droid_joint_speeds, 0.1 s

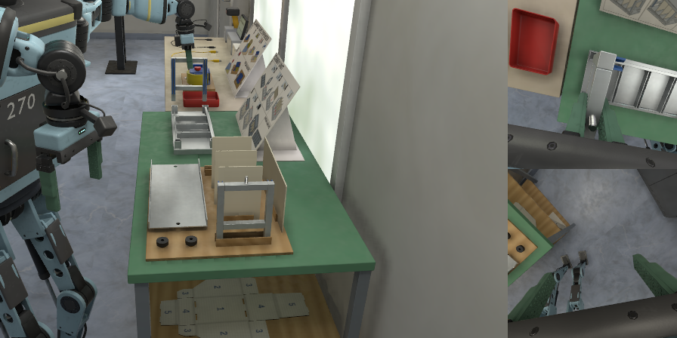R joints -21 135 30 107 124 -71 36, 425 -322 328, 0 0 -100, 0 -100 0, 110. L joints 90 115 -87 72 98 -78 -16, 129 810 218, 10 6 -99, 46 -89 0, 16. Torso joints 504. Base. Camera 930 -980 772, -25 86 -45, 95 31 5

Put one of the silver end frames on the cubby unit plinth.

[0.00, 0.00, 0.00, 0.00, 0.00, 0.00, 0.00, 0.00, 0.00, -0.02, -0.01, -0.06, 0.01, 0.00, -0.04, 0.93, 0.000, 0.000, 0.000, 0.00]
